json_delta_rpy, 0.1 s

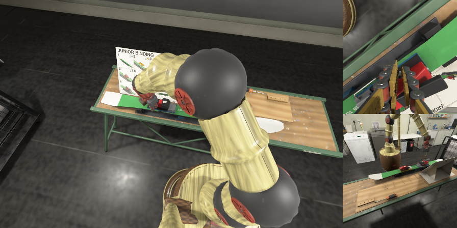R 460 370 113, 19 -1 -98, 61 79 11, 8. Base. Camera 39 205 867, 46 6 -89, 14 -99 0

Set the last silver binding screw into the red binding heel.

{"arm": {"position": {"x": -0.6, "y": -1.1, "z": -0.1}, "grip": 0.00}}
